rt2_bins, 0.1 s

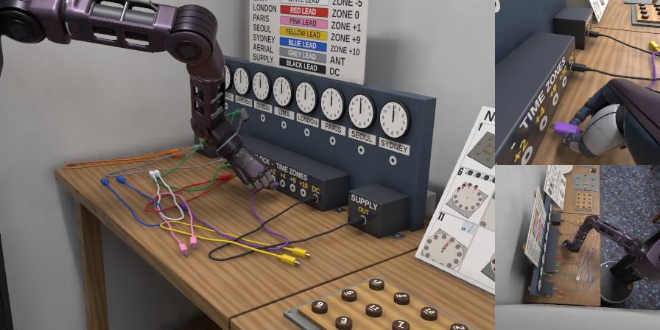R 282 -601 31, 49 -38 -78, -76 -62 -17, 3, tips 13 28 104, 13 49 106, 6 37 54, -8 35 48, -18 34 44. Base. Camera -995 -724 492, 94 13 -31, 13 -99 0

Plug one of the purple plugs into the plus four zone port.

0 129 127 129 128 128 128 254 128 128 128 128 128 128 128 128 128 128 128 128 128 128 128 128 128 128
